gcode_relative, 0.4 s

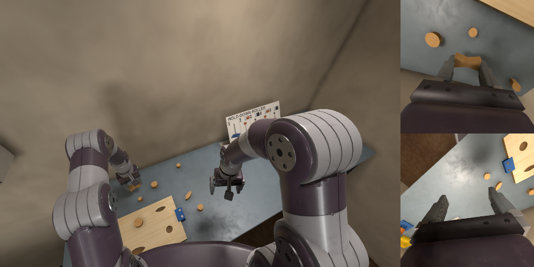R 330 -117 248, 0 0 -100, 0 100 0, 94. L 467 325 76, 1 0 -100, -52 85 0, 55. Base. Camera 26 -3 856, 72 -3 -69, -5 -100 0

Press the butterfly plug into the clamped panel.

T1 G91 G1 X-0.4 Y-0.2 Z0.1
T2 G91 G1 X-77.8 Y32.9 Z21.5 A0.0 B-0.2 C-3.4 S44.7
